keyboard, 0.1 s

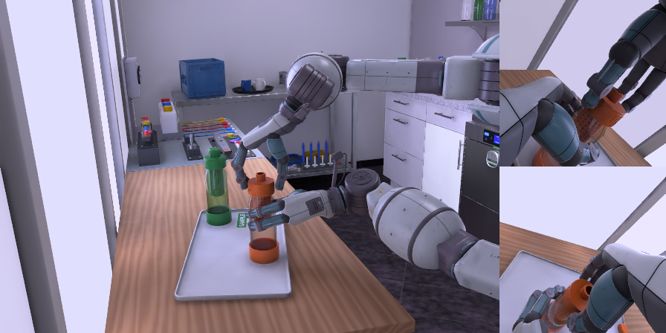R 12 370 1091, 0 100 1, -96 -1 26, 63, tips 24 16 153, 30 100 155, 6 99 155. L 7 451 1092, -78 34 52, 56 3 83, 54, tips 27 -20 153, 30 -93 155, 5 -95 155. Camera 576, -1 29 96, 100 5 0

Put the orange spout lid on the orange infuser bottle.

R> q10 z3 thumb 0 1 0 L> x15
